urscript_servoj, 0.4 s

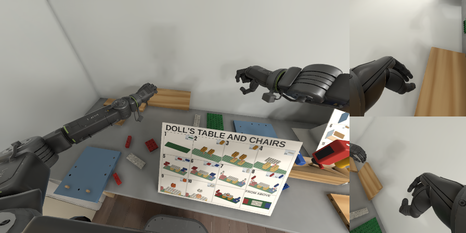R joints 119 65 -115 118 -123 27 -131, 564 -179 1078, 43 24 -87, 75 43 50, 11, tips 15 23 90, 14 56 92, 5 37 62, -8 34 56, -18 33 50. L joints 49 51 -61 95 -27 -9 59, 661 186 939, 84 -9 -54, -34 68 -65, 11, tips 13 -25 105, 18 -49 106, 3 -49 106, -10 -50 102, -23 -51 92. Torso joints 674. Base. Camera 133 10 1344, 68 8 -73, 12 -99 0
servoj([2.0755, 1.1417, -2.0026, 2.0634, -2.1436, 0.4792, -2.2945]) # right
rq_move(221) # right
set_thumb([0.015, 0.023, 0.090]) # right
set_index([0.014, 0.056, 0.092]) # right
set_middle([0.005, 0.037, 0.062]) # right
set_ring([-0.008, 0.034, 0.056]) # right
set_little([-0.018, 0.033, 0.050]) # right
servoj([0.8494, 0.8964, -1.0605, 1.6632, -0.4652, -0.1623, 1.0374]) # left
rq_move(220) # left
set_thumb([0.013, -0.025, 0.105]) # left
set_index([0.018, -0.049, 0.106]) # left
set_middle([0.003, -0.049, 0.106]) # left
set_ring([-0.010, -0.050, 0.102]) # left
set_little([-0.023, -0.051, 0.092]) # left
set_torso([0.674])
set_base([0.000, 0.000, 0.0000])

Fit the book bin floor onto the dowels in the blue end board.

servoj([2.0701, 1.1451, -1.9981, 2.0660, -2.1598, 0.4765, -2.2857]) # right
rq_move(220) # right
set_thumb([0.015, 0.023, 0.091]) # right
set_middle([0.005, 0.037, 0.063]) # right
set_ring([-0.009, 0.034, 0.055]) # right
servoj([0.6092, 0.5850, -0.7177, 1.5675, -0.6469, -0.2744, 1.1017]) # left
rq_move(255) # left
set_thumb([0.014, -0.041, 0.099]) # left
set_index([0.017, -0.040, 0.102]) # left
set_middle([0.003, -0.045, 0.103]) # left
set_ring([-0.010, -0.049, 0.102]) # left
set_base([0.000, 0.000, -0.0002])
